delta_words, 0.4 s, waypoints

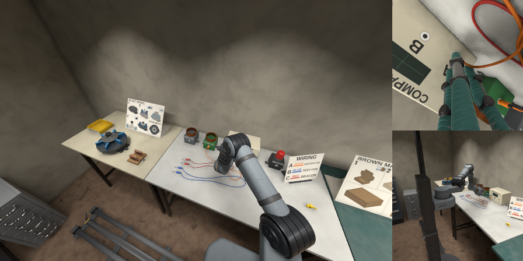R 252 782 649, 37 56 74, -24 83 -50, 23. Base. Camera 842, 0 64 77, 100 0 0

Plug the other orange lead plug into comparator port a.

R left 1 near 2 close 23
